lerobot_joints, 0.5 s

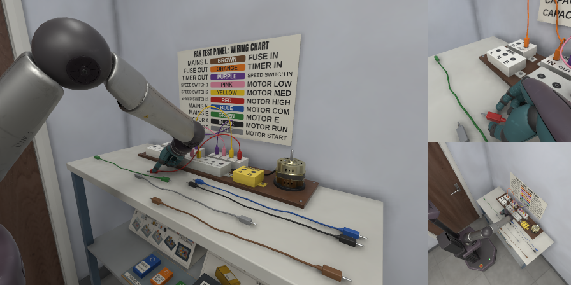R joints 42 47 43 87 27 55 -49, 557 60 21, -38 51 -77, 80 60 0, 11, tips 15 28 124, 15 66 125, 6 43 74, -10 40 66, -21 39 59. Torso joints 536. Base. Camera 107 -543 302, 77 59 -25, 60 -80 0
{"j1.pos": 42.0, "j2.pos": 47.5, "j3.pos": 42.6, "j4.pos": 86.7, "j5.pos": 27.3, "j6.pos": 55.4, "j7.pos": -49.4, "grip.pos": 12, "thumb_x.pos": 15.3, "thumb_y.pos": 28.1, "thumb_z.pos": 123.9, "index_x.pos": 15.0, "index_y.pos": 65.9, "index_z.pos": 125.3, "middle_x.pos": 6.3, "middle_y.pos": 43.0, "middle_z.pos": 74.2, "ring_x.pos": -10.0, "ring_y.pos": 39.9, "ring_z.pos": 66.0, "little_x.pos": -21.1, "little_y.pos": 39.5, "little_z.pos": 59.4, "t1.pos": 535.7, "forward.pos": 0.0, "left.pos": 0.0, "turn_left.pos": 0.0}

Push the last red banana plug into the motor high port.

{"j1.pos": 42.2, "j2.pos": 48.0, "j3.pos": 42.7, "j4.pos": 87.4, "j5.pos": 27.8, "j6.pos": 54.0, "j7.pos": -50.0, "grip.pos": 4, "thumb_x.pos": 15.3, "thumb_y.pos": 32.1, "thumb_z.pos": 123.9, "index_x.pos": 15.6, "index_y.pos": 58.7, "index_z.pos": 125.4, "middle_x.pos": 6.2, "middle_y.pos": 43.2, "middle_z.pos": 74.1, "ring_x.pos": -10.1, "ring_y.pos": 39.9, "ring_z.pos": 65.9, "little_x.pos": -21.2, "little_y.pos": 39.3, "little_z.pos": 59.5, "t1.pos": 535.8, "forward.pos": 0.1, "left.pos": 0.0, "turn_left.pos": 0.0}
